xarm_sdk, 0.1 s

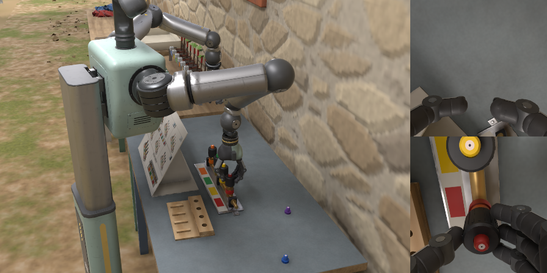R 372 -145 115, 0 -1 -100, 97 -23 0, 31, tips 0 -23 144, 23 21 146, 0 26 146, -23 21 146. L 559 345 198, 1 0 -100, 63 -77 1, 20, tips 0 20 129, 23 -102 129, 0 -18 130, -23 -102 129. Base. Camera -346 -1374 1006, 40 80 -45, 89 -45 0
right.set_servo_cartesian([371.6, -144.8, 114.7, -180.0, 0.9, 76.9])
right.set_gripper_position(211)
right.move_thumb(0.0, -22.7, 144.2)
right.move_index(23.0, 20.6, 145.7)
right.move_middle(0.0, 26.3, 146.1)
right.move_ring(-23.0, 20.5, 145.8)
left.set_servo_cartesian([559.3, 345.2, 198.5, 179.6, -0.2, 39.3])
left.set_gripper_position(134)
left.move_thumb(0.0, 19.9, 129.0)
left.move_index(23.0, -102.3, 129.1)
left.move_middle(0.0, -17.6, 130.4)
left.move_ring(-23.0, -102.5, 129.2)
base.move(0.0, 0.0, 0.0)

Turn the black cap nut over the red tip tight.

right.set_servo_cartesian([372.1, -144.4, 115.0, -180.0, 0.6, 74.4])
right.set_gripper_position(104)
right.move_thumb(0.0, -9.3, 139.8)
right.move_index(23.0, 15.0, 144.2)
right.move_middle(0.0, 15.9, 144.2)
right.move_ring(-23.0, 16.2, 144.1)
left.set_servo_cartesian([559.4, 345.2, 198.5, 179.6, -0.2, 39.3])
left.set_gripper_position(136)
left.move_thumb(0.0, 20.0, 129.1)
left.move_index(23.0, -102.5, 128.8)
left.move_middle(0.0, -17.8, 130.3)
left.move_ring(-23.0, -102.4, 129.3)
base.move(0.1, 0.0, 0.0)
